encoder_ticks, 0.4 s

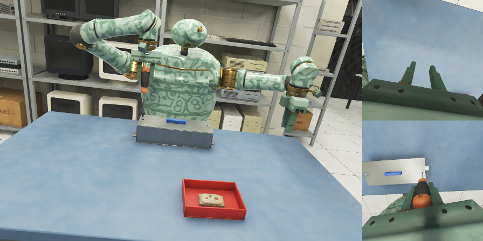R joints 137 38 -85 111 -103 129 22, 417 -144 235, 1 1 -100, 17 -99 0, 31. L joints 117 64 -82 92 151 -140 -7, 520 399 150, -1 0 -100, 100 -1 -1, 36. Torso joints 204. Base. Camera 1376 -26 463, -93 4 -36, 0 99 12
3603,2480,1081,3309,871,3511,2296,31,3384,2771,1112,3090,3768,450,1972,36,204,0,0,2048

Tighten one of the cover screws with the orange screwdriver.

3634,2484,1040,3303,903,3481,1709,0,3384,2771,1112,3090,3768,450,1972,36,204,0,0,2048
